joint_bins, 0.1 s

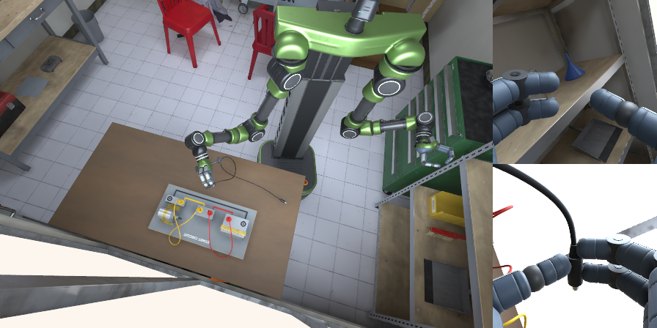R joints 60 14 106 66 -101 -47, 519 -514 1088, 93 30 21, -12 -30 95, 5, tips 0 -12 127, 12 10 130, -12 11 131. L joints 78 -7 133 82 -98 11, 376 530 1123, 92 37 12, 38 -81 -45, 24, tips 0 21 129, 12 -20 131, -12 -20 131. Torso joints 589. Base. Camera 871 -388 2095, -42 2 -91, -3 100 4

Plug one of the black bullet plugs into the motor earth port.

132 135 115 136 131 143 0 128 128 128 128 128 128 128 128 128 128 128 128 128 128 128 48 128 128 128 128 128 128 128 128 128 128 128 128 128
